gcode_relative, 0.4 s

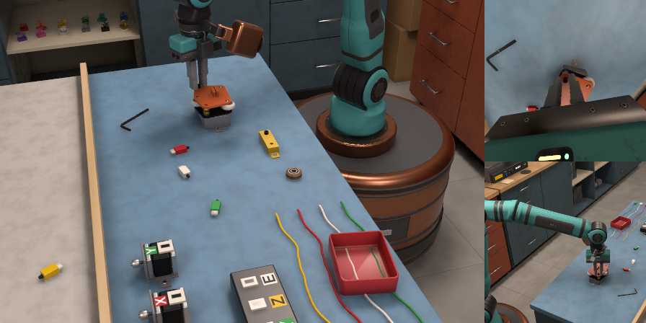R 694 -91 74, 1 0 -100, -98 19 -1, 16. Camera 1588 763 698, -64 -52 -57, -62 78 -2

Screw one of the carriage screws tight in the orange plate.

G91 G1 X-0.6 Y-0.2 Z0.1 A0.1 B-0.2 C46.4 S15.8
